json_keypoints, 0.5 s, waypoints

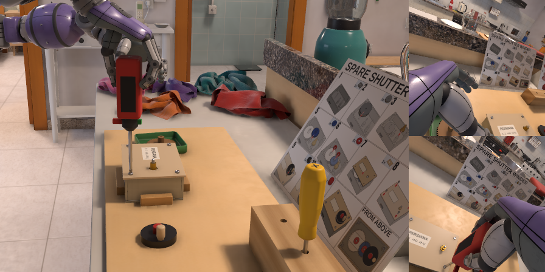R 459 -39 244, 1 -2 -100, 99 -17 1, 36, tips 15 19 124, 21 70 125, 4 70 125, -13 70 120. L 492 231 199, 0 -84 -54, -100 0 -1, 85, tips 15 3 125, 21 -96 126, 4 -97 125, -12 -98 122. Base. Camera 414 -905 445, 19 92 -33, 98 -19 3
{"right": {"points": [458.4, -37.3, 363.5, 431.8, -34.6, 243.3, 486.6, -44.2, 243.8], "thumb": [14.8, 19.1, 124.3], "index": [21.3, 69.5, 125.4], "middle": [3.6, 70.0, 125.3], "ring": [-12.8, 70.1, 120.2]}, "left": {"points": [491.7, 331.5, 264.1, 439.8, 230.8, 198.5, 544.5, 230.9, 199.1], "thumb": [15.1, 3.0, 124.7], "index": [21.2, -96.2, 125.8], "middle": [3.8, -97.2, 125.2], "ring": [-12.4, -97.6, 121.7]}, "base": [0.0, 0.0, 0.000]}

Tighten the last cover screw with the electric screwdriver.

{"right": {"points": [458.6, -38.3, 357.4, 438.9, -37.4, 237.3, 478.8, -44.3, 237.5], "thumb": [18.0, 62.9, 107.2], "index": [20.7, 48.0, 118.1], "middle": [4.4, 58.6, 121.9], "ring": [-12.0, 61.8, 117.6]}, "left": {"points": [492.3, 331.3, 263.9, 440.6, 230.6, 198.3, 544.9, 230.6, 198.9], "thumb": [15.0, 3.6, 124.3], "index": [21.2, -96.4, 125.8], "middle": [3.7, -97.0, 125.2], "ring": [-12.4, -97.6, 121.8]}, "base": [-0.2, 0.0, 0.000]}
